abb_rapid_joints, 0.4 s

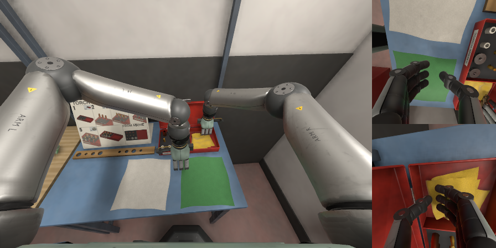R joints 96 11 -126 63 -55 13 -37, 687 -123 50, 16 1 -99, -98 -8 -16, 6, tips 0 -13 145, 23 11 147, 0 11 147, -23 11 147. L joints 105 14 -110 114 -70 7 14, 421 24 132, 0 0 -100, 100 9 0, 20, tips 0 20 145, 23 -18 146, 0 -18 146, -23 -18 147. Torso joints 793. Base. Head 0 45. Camera 138 0 672, 70 0 -71, 0 -100 0
T_ROB_R: MoveAbsJ [95.8,10.6,-126.1,62.7,-54.5,13.1,-37.4], vmax, fine, tool0;
T_ROB_R: g_MoveTo 6.4;
T_ROB_R: Set_thumb [0.0,-12.6,144.9];
T_ROB_R: Set_index [23.0,11.0,146.6];
T_ROB_R: Set_middle [0.0,11.5,146.6];
T_ROB_R: Set_ring [-23.0,11.0,146.6];
T_ROB_L: MoveAbsJ [105.3,14.0,-109.7,114.3,-69.7,7.1,14.1], vmax, fine, tool0;
T_ROB_L: g_MoveTo 20.4;
T_ROB_L: Set_thumb [0.0,20.0,145.2];
T_ROB_L: Set_index [23.0,-17.8,146.5];
T_ROB_L: Set_middle [0.0,-18.2,146.4];
T_ROB_L: Set_ring [-23.0,-17.6,146.6];
Set_torso [792.7];
Set_base [0.0,0.0,0.0];
Set_head [0.0,45.0];

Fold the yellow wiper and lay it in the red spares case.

T_ROB_R: MoveAbsJ [94.6,10.1,-126.3,61.6,-53.8,12.8,-37.7], vmax, fine, tool0;
T_ROB_R: g_MoveTo 6.2;
T_ROB_R: Set_thumb [0.0,-13.1,145.1];
T_ROB_R: Set_index [23.0,11.0,146.4];
T_ROB_R: Set_middle [0.0,11.3,146.4];
T_ROB_R: Set_ring [-23.0,11.0,146.4];
T_ROB_L: g_MoveTo 20.9;
T_ROB_L: Set_thumb [0.0,20.2,144.5];
T_ROB_L: Set_index [23.0,-18.2,146.3];
T_ROB_L: Set_middle [0.0,-18.6,146.4];
T_ROB_L: Set_ring [-23.0,-18.1,146.4];
Set_base [-0.1,0.0,0.0];
